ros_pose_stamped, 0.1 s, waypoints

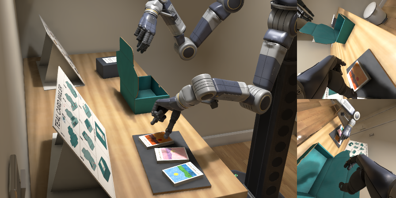R 537 -105 1086, 48 -8 -87, 15 99 -1, 47, tips 15 16 125, 24 77 126, 6 78 125, -10 40 66, -21 39 60. L 563 262 902, 49 8 -87, -15 99 0, 62, tips 15 6 125, 15 -98 126, 6 -44 74, -10 -40 66, -21 -39 59. Base. Camera 937 1324 1544, -27 -86 -43, -96 28 3
right_pose: {position: {x: 0.5375, y: -0.1049, z: 1.0858}, orientation: {x: 0.070, y: 0.966, z: -0.022, w: 0.249}}
right_gripper: {position: 0.0469}
right_thumb: {thumb_x: 0.0153, thumb_y: 0.0156, thumb_z: 0.1246}
right_index: {index_x: 0.0239, index_y: 0.0774, index_z: 0.1256}
right_middle: {middle_x: 0.0064, middle_y: 0.0777, middle_z: 0.1255}
right_ring: {ring_x: -0.0102, ring_y: 0.0399, ring_z: 0.0661}
right_little: {little_x: -0.0211, little_y: 0.0388, little_z: 0.0598}
left_pose: {position: {x: 0.5634, y: 0.2623, z: 0.9024}, orientation: {x: -0.074, y: 0.963, z: 0.021, w: 0.257}}
left_gripper: {position: 0.0618}
left_thumb: {thumb_x: 0.0147, thumb_y: 0.0061, thumb_z: 0.1246}
left_index: {index_x: 0.0148, index_y: -0.0977, index_z: 0.1261}
left_middle: {middle_x: 0.0060, middle_y: -0.0436, middle_z: 0.0740}
left_ring: {ring_x: -0.0101, ring_y: -0.0403, ring_z: 0.0659}
left_little: {little_x: -0.0214, little_y: -0.0388, little_z: 0.0592}
base: {forward: 0.0000, left: 0.0000, turn_left: 0.000}

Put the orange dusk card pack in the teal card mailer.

right_pose: {position: {x: 0.5377, y: -0.1049, z: 1.0857}, orientation: {x: 0.070, y: 0.966, z: -0.022, w: 0.249}}
right_gripper: {position: 0.0471}
right_thumb: {thumb_x: 0.0151, thumb_y: 0.0151, thumb_z: 0.1246}
right_index: {index_x: 0.0237, index_y: 0.0781, index_z: 0.1255}
right_middle: {middle_x: 0.0059, middle_y: 0.0776, middle_z: 0.1255}
right_ring: {ring_x: -0.0104, ring_y: 0.0398, ring_z: 0.0652}
right_little: {little_x: -0.0208, little_y: 0.0389, little_z: 0.0600}
left_pose: {position: {x: 0.5676, y: 0.2633, z: 0.8689}, orientation: {x: -0.074, y: 0.964, z: 0.025, w: 0.254}}
left_gripper: {position: 0.0613}
left_thumb: {thumb_x: 0.0149, thumb_y: 0.0057, thumb_z: 0.1246}
left_index: {index_x: 0.0148, index_y: -0.1000, index_z: 0.1260}
left_middle: {middle_x: 0.0060, middle_y: -0.0436, middle_z: 0.0741}
left_ring: {ring_x: -0.0101, ring_y: -0.0403, ring_z: 0.0660}
left_little: {little_x: -0.0214, little_y: -0.0388, little_z: 0.0594}
base: {forward: 0.0000, left: -0.0003, turn_left: 0.000}
